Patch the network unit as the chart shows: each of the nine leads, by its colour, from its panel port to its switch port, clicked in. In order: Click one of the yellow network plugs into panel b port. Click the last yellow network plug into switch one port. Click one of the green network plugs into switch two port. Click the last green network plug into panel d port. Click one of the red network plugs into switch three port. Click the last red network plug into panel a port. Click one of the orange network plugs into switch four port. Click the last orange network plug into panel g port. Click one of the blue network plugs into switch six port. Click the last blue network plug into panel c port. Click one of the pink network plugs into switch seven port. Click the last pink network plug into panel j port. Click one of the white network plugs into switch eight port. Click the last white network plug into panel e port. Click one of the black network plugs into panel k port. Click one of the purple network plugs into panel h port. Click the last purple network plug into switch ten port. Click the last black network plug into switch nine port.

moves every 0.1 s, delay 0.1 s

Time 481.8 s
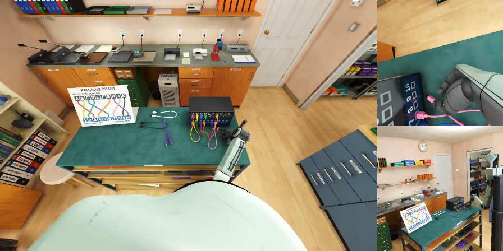C552 R562694389453542577549585484005t519539649i521574650m508553590r487549580e526660276 E530552

R483507503499504498500
R485508504
R488507503
R494505501
hold
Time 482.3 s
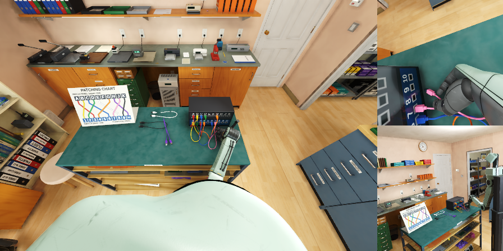C552 R555697391459545579551583479004t520539649i521573650m508552589r487549580e521661274 E530552

hold
Rm500501502
R498503500
R497502500t499499500
R497501499m500502502
hold
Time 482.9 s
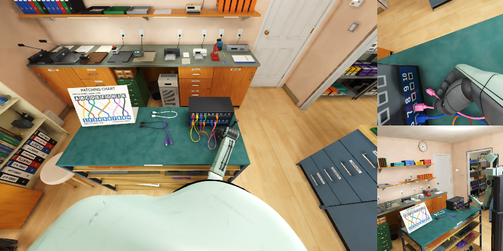C552 R554697391459546579551583479004t520539649i521573650m508552589r487549580e521661274 E530552

hold
Rt499500499
hold
Rt500504500i501496500m500501500
Rt500503501i501495500m500500499
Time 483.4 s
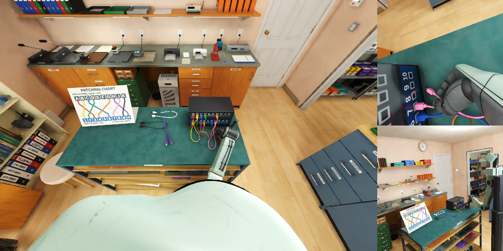C552 R554696391459545579551583479004t520539648i521573650m508553590r487549580e521661274 E530552

Rt500503501i501495500
R499502500t499504500i500495500
Rt499506500i500495500m500500501
Ri500494500
Rt500506500i501493499
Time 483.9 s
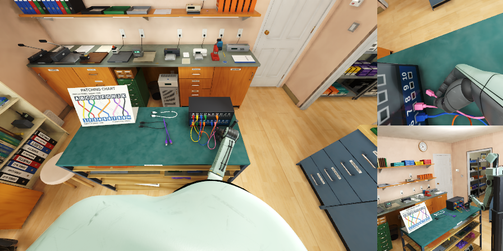C552 R554697391459545579551583479000t519545649i522567651m508552589r487549580e521661274 E530552

Rt500507499i501493498
Rt500508499i501493498
Rt500508497i501493498m500501500r500500499
Rt501512495i502488496m500500497r500500496
Rt502516494i503484494m500500496
